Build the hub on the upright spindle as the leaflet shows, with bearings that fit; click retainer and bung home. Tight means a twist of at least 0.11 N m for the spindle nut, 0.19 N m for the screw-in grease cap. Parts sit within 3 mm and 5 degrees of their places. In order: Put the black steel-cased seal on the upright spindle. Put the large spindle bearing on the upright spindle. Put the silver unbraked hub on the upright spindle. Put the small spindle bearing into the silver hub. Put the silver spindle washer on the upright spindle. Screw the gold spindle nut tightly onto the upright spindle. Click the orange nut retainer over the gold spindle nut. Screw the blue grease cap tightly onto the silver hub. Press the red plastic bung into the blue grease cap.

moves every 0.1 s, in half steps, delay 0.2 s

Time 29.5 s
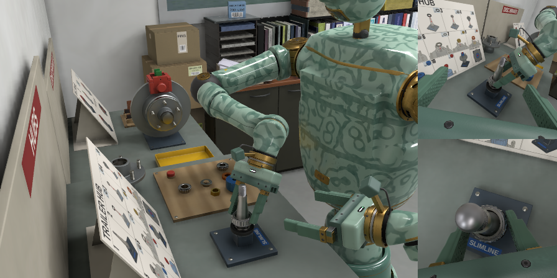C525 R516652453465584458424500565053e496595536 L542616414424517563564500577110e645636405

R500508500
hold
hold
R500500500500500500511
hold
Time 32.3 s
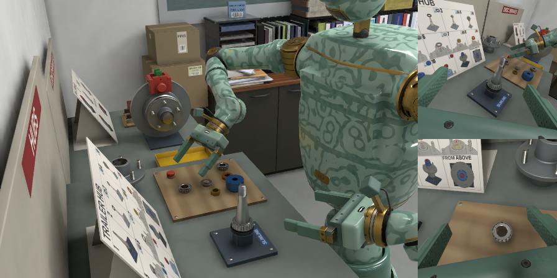C525 R478647517436555446435501576110e513591616 L542616414424517563564500577110e645636405

R430506579475498529500
R429506563476492526500
R431506545479484522500
R443506527485474515500
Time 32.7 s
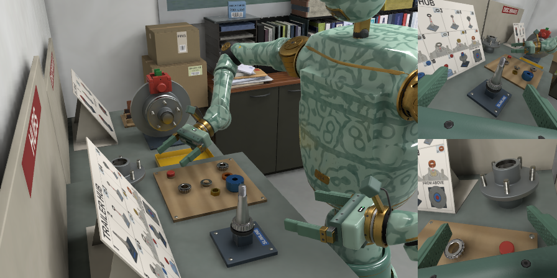C525 R462649534428529437434500575110e522590624 L542616414424517563564500577110e645636405

R452508516490466508500
R451512510495464505500e467510471
R450512506495462505500
R451512500493462505500
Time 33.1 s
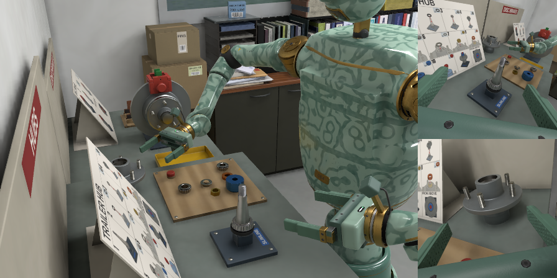C525 R448651541443515419418500557110e518593621 L542616414424517563564500577110e645636405

R457514499495466503500
R472508498498480502500
R488502499500492500500 L502498500500502500500
hold
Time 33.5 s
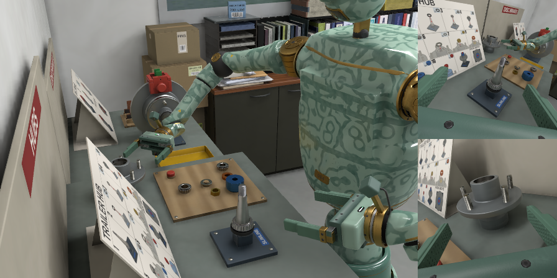C525 R440654541463510408407500537110e509598609 L542616414424517563564500577110e645636405

R500498502
L500500500
hold
R498504498
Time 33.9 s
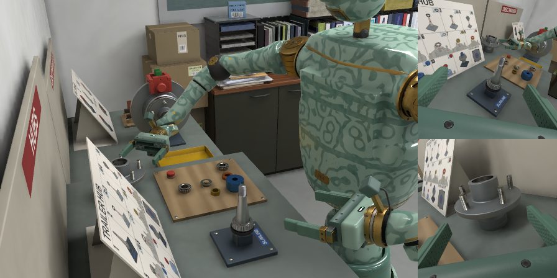C525 R439654541465511407406500535110e508598609 L542616414425517563564500577110e645636405

R496528483502500498500
R489548467505500497500
R483538453
R481514447502502498500
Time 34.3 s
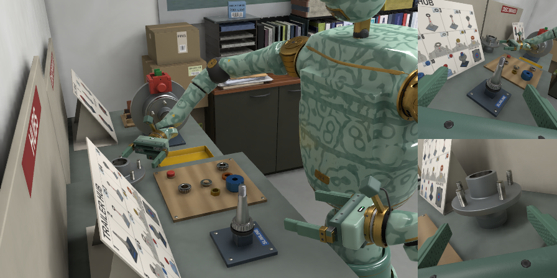C525 R437661536465513407406500535110e506602604 L542616414425517563564500577110e645636405

R479502444
R479500444
R479500444
R481498447500500502468
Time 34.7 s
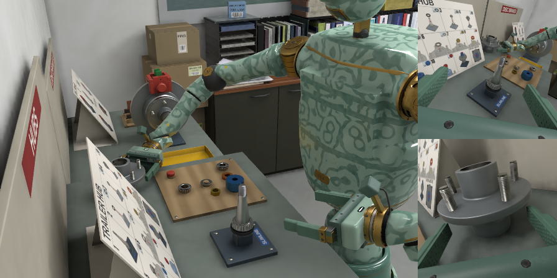C525 R432662523465514407407500536110e502605595 L542616414425517563564500577110e645635405

R487488465491500504500
R495478485482500506500
R498484498487502505500
hold
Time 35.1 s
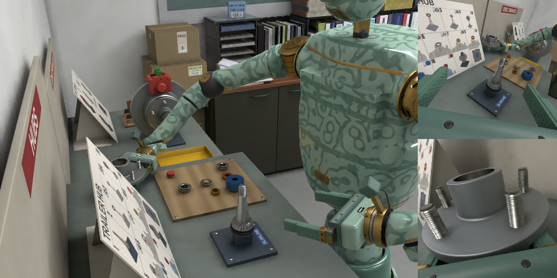C525 R430660517465507407406500535078e501609589 L542616414425517563564500577110e645636405

hold
R500494500500500500460
R500494500500500500460
R500494500502500498460
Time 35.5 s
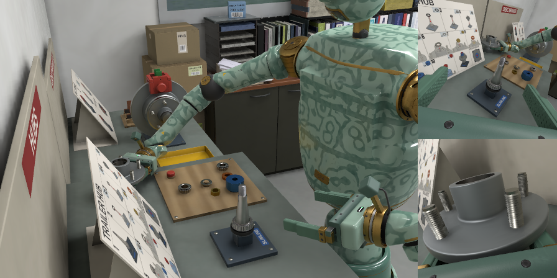C525 R430659517464503407407500536063e501610588 L542616414425517563564500577110e645636405

R502496500502500498490
R502496500502500500490
R502496500502500500490
hold
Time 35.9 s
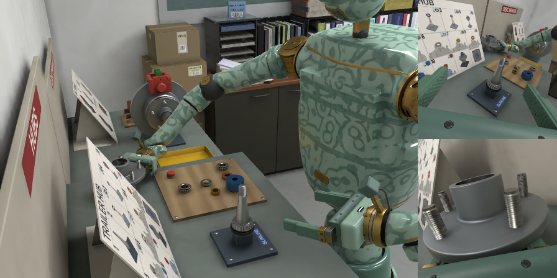C525 R430659517464503407407500536063e501610588 L542616414425517563564500577110e645636405

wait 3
R502470502498500500500
R505442503493500503500
R514420503491500506500
R526408502486500507500
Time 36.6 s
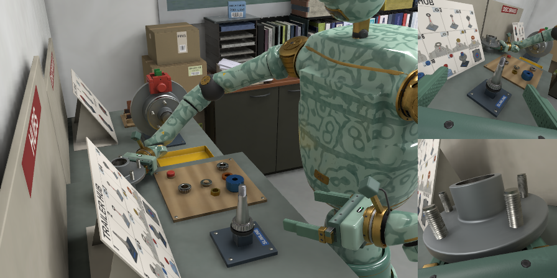C525 R430656517464504407407501536063e501607592 L541617414425517563564500577110e645636405

R550408496
R569418494493502505500
R583428493
R591436493493500503500
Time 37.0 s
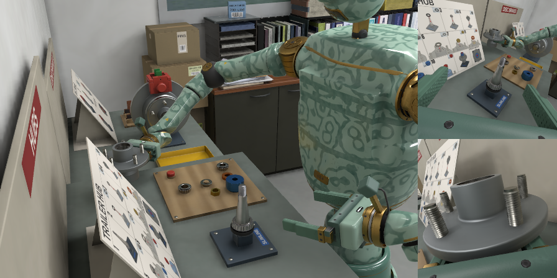C525 R437642517463500407407501537063e505598605 L541616414425517563564500577110e645636405

R591436487493502503500
R590440480495502503500
R588442472495500503500
R585444465495500505500
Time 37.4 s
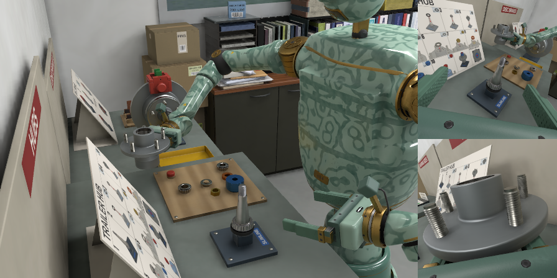C525 R455632516459499409409501541063e514593617 L541616414425517563564500577110e645636405

R583446454495502505500e505500503
R579450447495502503500e493502492
R577454439495502503500e482510480
R573458434495502503500e473518466
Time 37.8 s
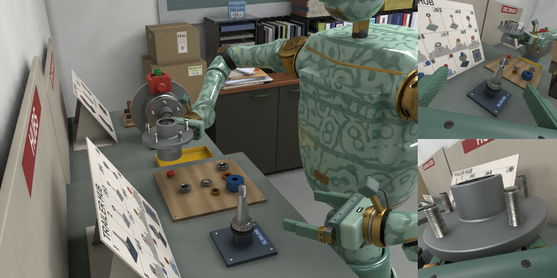C525 R472623508457499410410500543063e516592619 L541616414425517563564500577110e645636405

R570462431495502503500e463522453
R566462428495502503500e458528440
R564462428495502503500e456532429
R564460428495502503500e458534419
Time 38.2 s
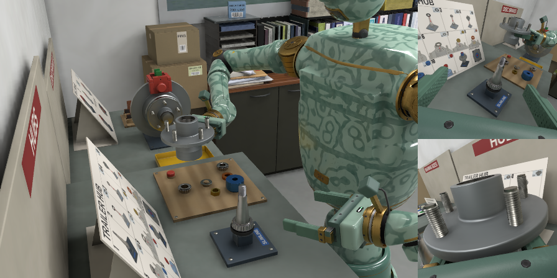C525 R486617494454499411411501546063e508597610 L541616414425517563564500577110e645636405

R564464428495502503500e460538408
R563468427495502503500e467542397
R557474426495502503500e478546393
R552478427495502503500e488544395
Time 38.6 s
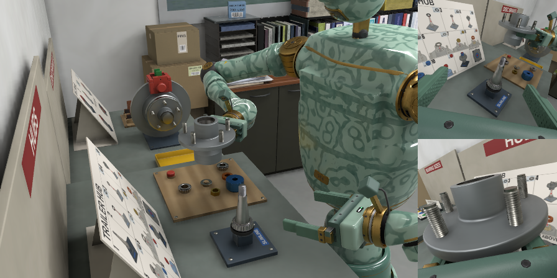C525 R499612478451500413413500549063e500605590 L541616414425517563564500577110e645636405

R547482432493502505500e499542400
R544486436493502503500e506540405
R540490439495502503500e513534413
R537492442495502503500e517528422
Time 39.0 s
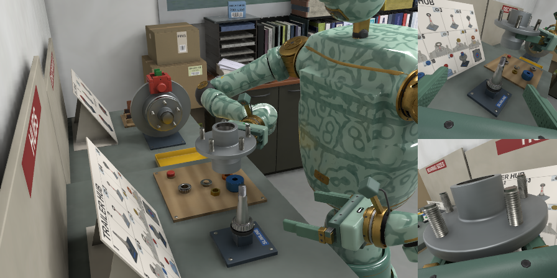C525 R510611462449499414414500551063e499615567 L541617414425517563564500577110e645636405

R524490464493502503500e512516452
R511488488e506506481
R502488500e501500496
Re500500498
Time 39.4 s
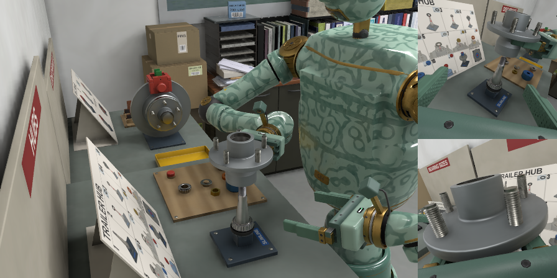C525 R516611451447499415415500553063e501619556 L542617414425517563564500577110e645635405

hold
hold
R503488503495500505500
hold
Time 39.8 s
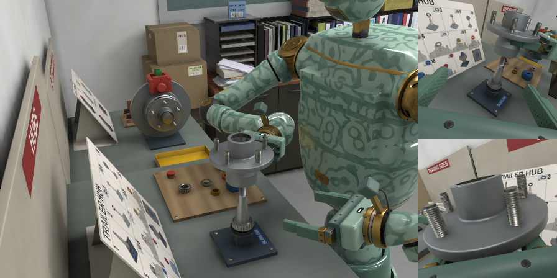C525 R515611451447499415415500553063e501619556 L541617414425517563564500577110e645635405

R503498505495500503500
R505516505493500505500
R507538506
R505556503e512520509
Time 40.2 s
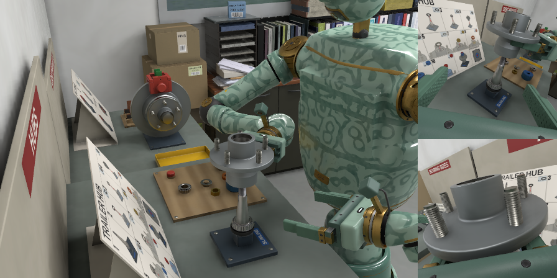C525 R516614451447496415415500553063e502620557 L541616414425517563564500577110e645635405

R502566502e513520507
R502570500e515522505
R503562503e516522503
R503546503e514518501
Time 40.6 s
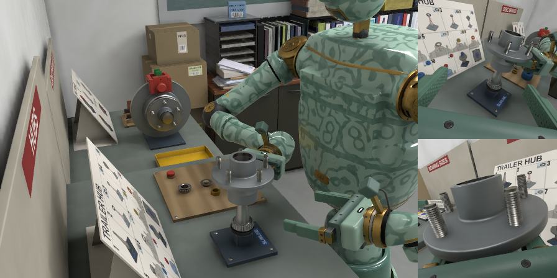C525 R516628452448495415415500553063e505625559 L541617414425517563564500577110e645636405

R502532502e510512500
R502522500e509510498
R504512501e507506497
hold
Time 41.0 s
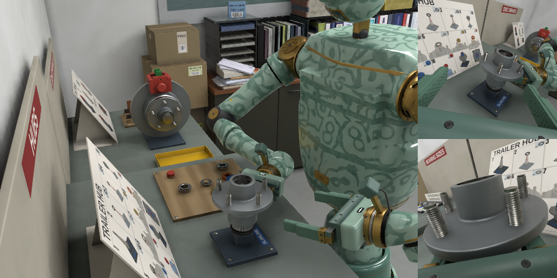C525 R516640452448496415415500552063e508629559 L541616414425517563564500577110e645636405

R503490503
R502488502
hold
hold
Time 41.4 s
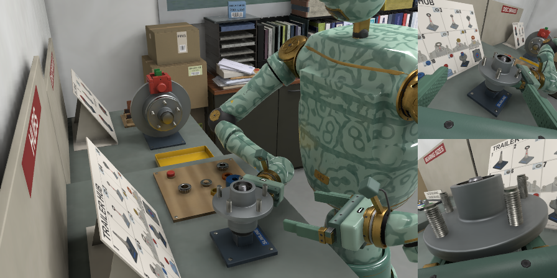C525 R516643452448496415415500552063e508629559 L541616414425517563564500577110e645635405

hold
R501488496504500499500
R498490491511500494500
R500492492507500495500
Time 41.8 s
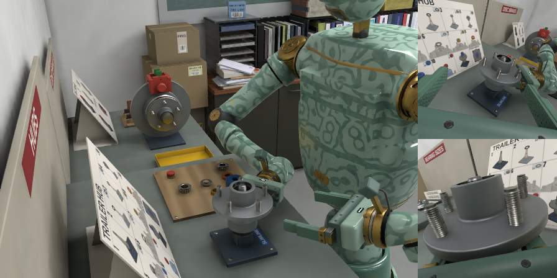C525 R516643451447499415415499553063e508629559 L541616414425517563564500577110e645635405

R502494498
R505496507
R506494509
R510492512493500505500
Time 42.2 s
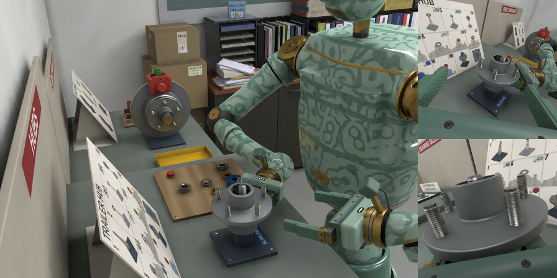C525 R516644451447504415415499553063e508628558 L541616414425517563564500577110e645635405

R510490512491500506500
R508492510491500506500
R507496506493500505500
R503498503495500505500
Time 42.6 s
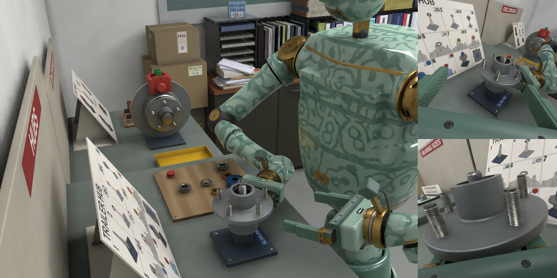C525 R516644452447499415415500553063e509629559 L541617414425517563564500577110e645635405

R502500500
hold
hold
R500502500498500500540
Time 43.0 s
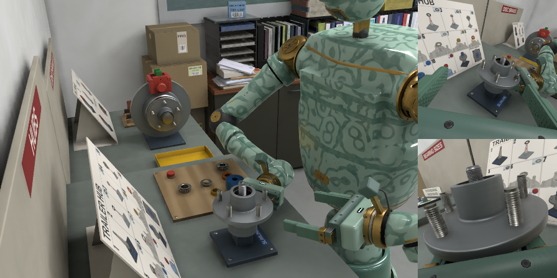C525 R516646452447497415415499553063e509630559 L541616414425517563564500577110e645635405

R498506500498500500540
R498506500500500500528
hold
hold
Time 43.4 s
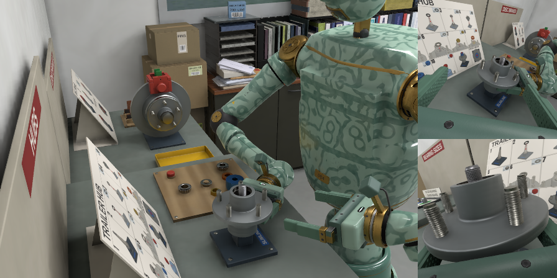C525 R516646451447497415415500553105e509630559 L542616414425517563564500577110e645635405

hold
hold
hold
hold
hold
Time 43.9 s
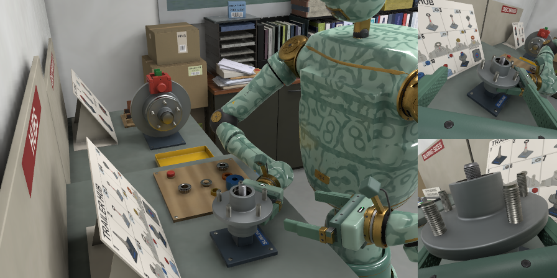C525 R516647451447497415415500553105e509630559 L542616414425517563564500577110e645635405

R522500533
R541500566
R544498581e508508559
R536498579503500497500e506502557
R509500563512506490500e501492553
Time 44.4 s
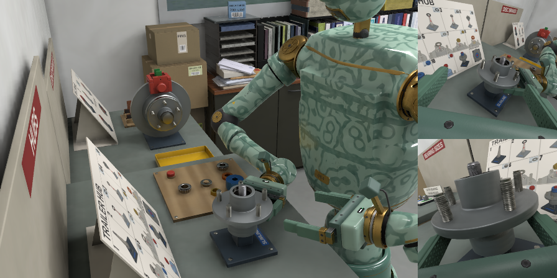C525 R521647461447497415415500553105e511632568 L542616414425517563564500577110e645636405

R481502549522510482500e494482546
R466502546529512480500e487476540
R460502545531512478500
R457502546531512478500
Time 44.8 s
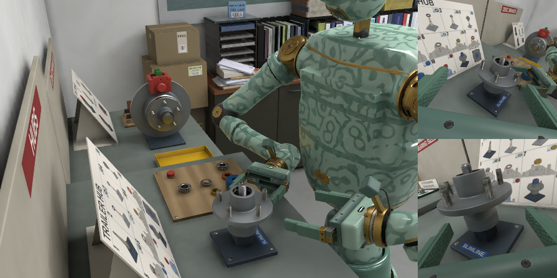C525 R521647474444512418418501557105e510629578 L542616414425517563564500577110e645635405

R457502546529512478460
R457502548530512476460
R455504546528512475461
R455506546526512473500e478448526
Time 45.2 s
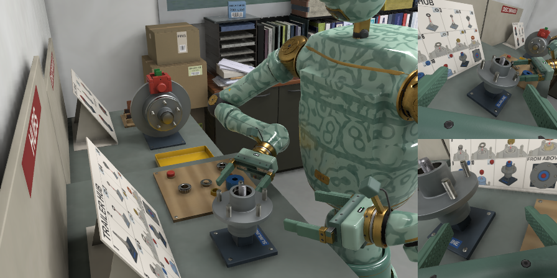C525 R512648484442540429423501564078e507621586 L542616414425517563564500577110e645636405

R454506545526512473500
R453506547526512473500
R453506549526512473500
R455506548526512473500
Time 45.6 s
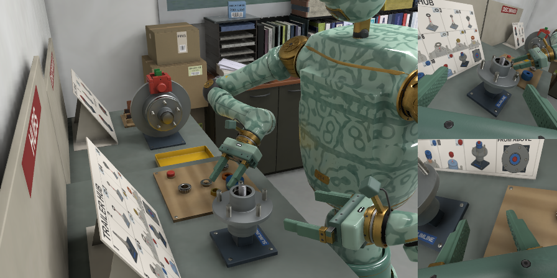C525 R501649495448566446430502571054e503610592 L542616414425517563564500577110e645636405

R455508548528512473500
R451514547529510471500
R448522544527508471500
R439534544522506474500
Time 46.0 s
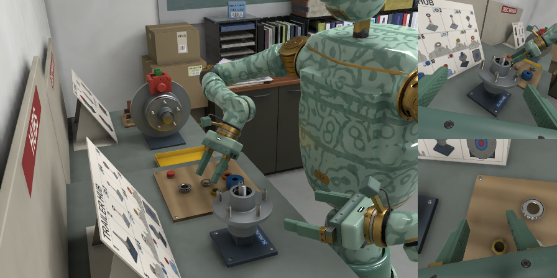C525 R492651504457583463436501576054e500600596 L542616414425517563564500577110e645636405

R436542542519502478500
R455532527512500484500
R481514512506500493500
hold
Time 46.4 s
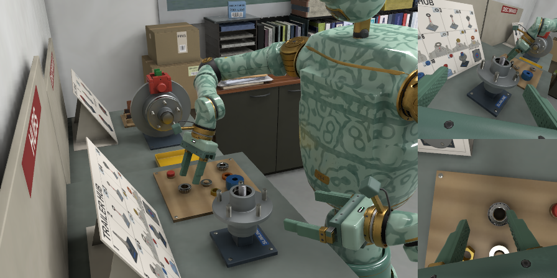C525 R479659513473594478438500579054e500597597 L542616414425517563564500577110e645636405

hold
hold
hold
R498506500
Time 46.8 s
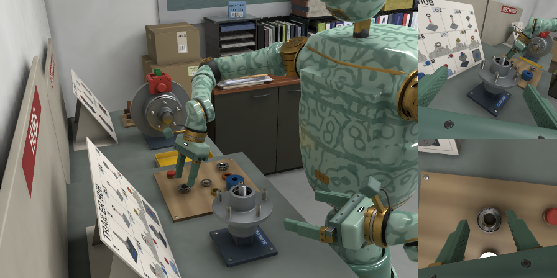C525 R478660514474594479438500579054e500597596 L542616414425517563564500577110e645636405

R498514500
R498518500
R500518500
R500512500
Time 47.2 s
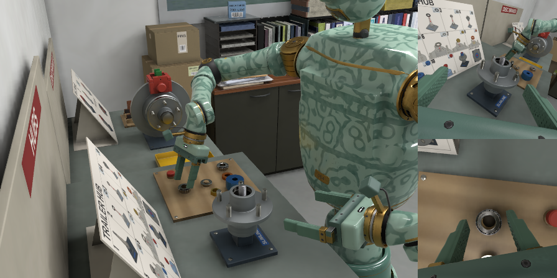C525 R477663514474594480438500579054e500599596 L542616414425517563564500577110e645636405

R500508500
hold
hold
R502498500500500500496
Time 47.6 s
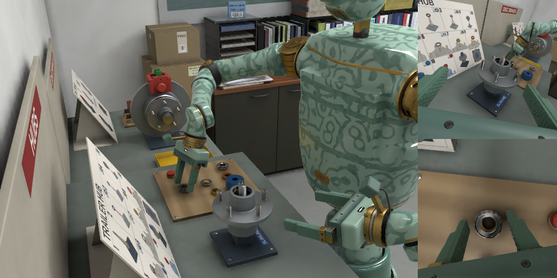C525 R477664514474594480438500579054e500600596 L542616414425517563564500577110e645636405

hold
R500500500500500500496
R500500500
R500500500500500500496
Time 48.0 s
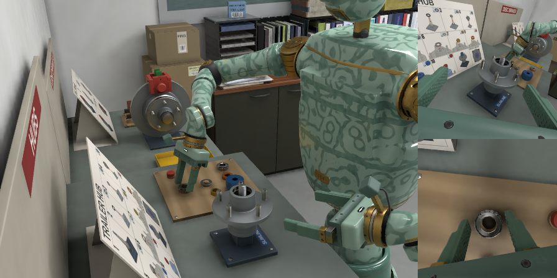C525 R477664514474594480438500579046e500600596 L542616414425517563564500577110e645636405

hold
R502498500500500502496
hold
R500498502500500500496
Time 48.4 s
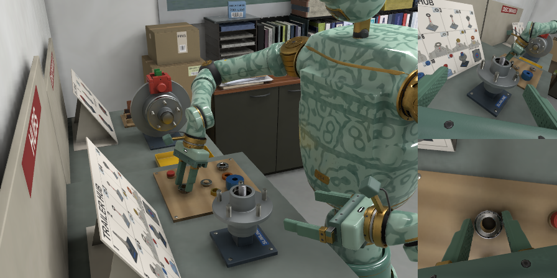C525 R477664513474594479438500578041e500600596 L542616414425517563564500577110e645636405

hold
R500498500500500500496
R502500500500500500505
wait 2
R500452500
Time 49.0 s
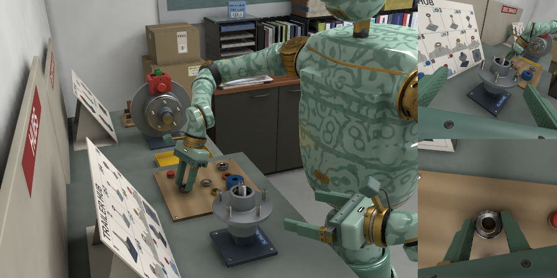C525 R477665514474594479438500578040e501600596 L542616414425517563564500577110e645636405

R503406497
R514392483500498500500
R524402464500494500500
R537418442500492500500
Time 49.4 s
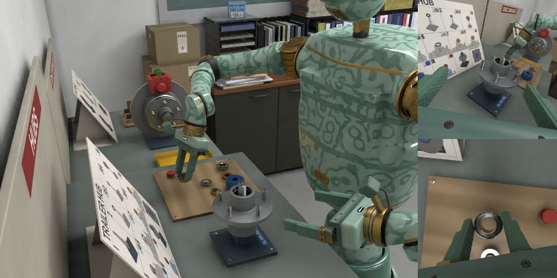C525 R478649512474594479438500578040e499593596 L542616414425517563564500577110e645636405

R546434426500492500500
R552444417500492500500
R555448416500492500500
R557452416500492500500
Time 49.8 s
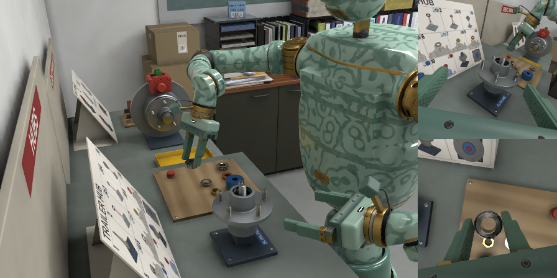C525 R489633495475594477433500574040e493586582 L542616414425517563564500577110e645636405

R555454416500492500500
R555454414498492500500
R555456414498492500500
R557466414500492500500
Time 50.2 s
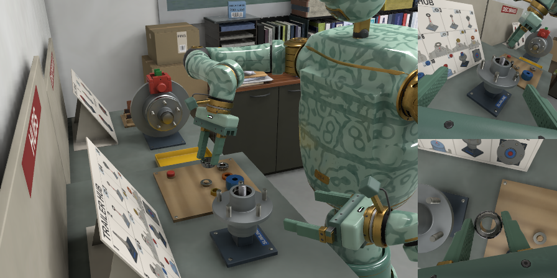C525 R499624479476594477429500571040e490578560 L542616414425517563564500577110e645635405

R558478412500492500500
R558494412498492500500
R552504421498492500500
R533506450
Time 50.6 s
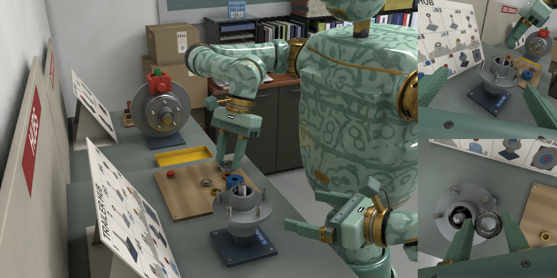C525 R511620459478594476425499566040e494573539 L542616414425517563564500577110e645635405

R515502479
hold
hold
hold
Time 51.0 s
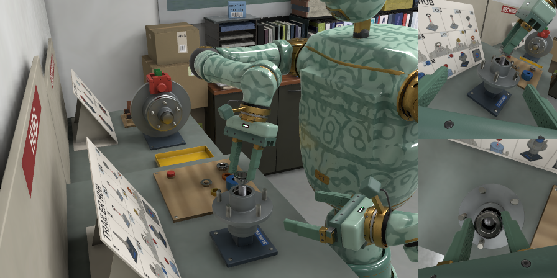C525 R516621453478594475424500565040e497573532 L542616414425517563564500577110e645635405

hold
R500506500
R498514500
R498518500
R500518502
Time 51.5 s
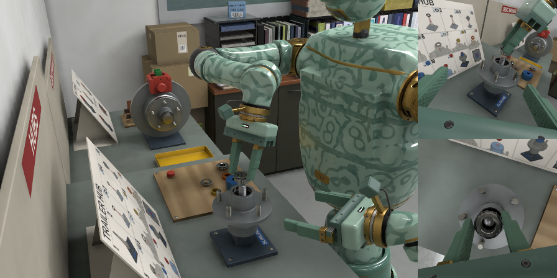C525 R516622452479594475424500565040e496575532 L542616414425517563564500577110e645636405

R502518502
R500518500
R500518500
R500518500
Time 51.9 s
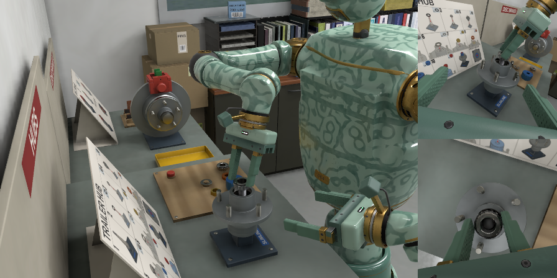C525 R516626452478594475424500565040e496578532 L542616414425517563564500577110e645636405

R502514502
R502508502
R500502500
hold
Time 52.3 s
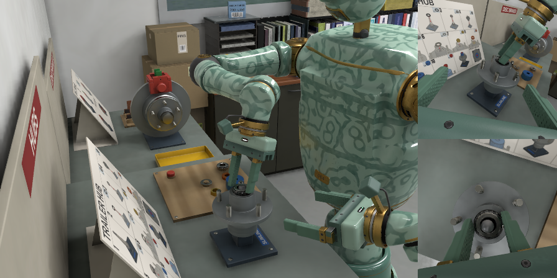C525 R516630453478594475424500565040e496580532 L542616414425517563564500577110e645636405

hold
hold
R502500502500500500512
hold
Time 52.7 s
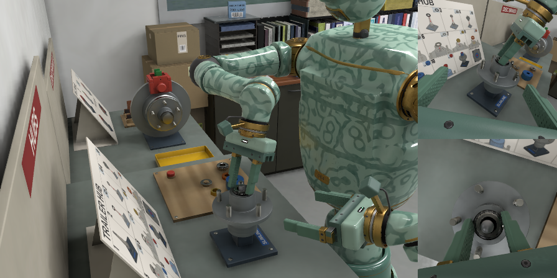C525 R516630452478594475424500565043e496580532 L542616414425517563564500577110e645636405

R500500500
R500498500
hold
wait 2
R498458510
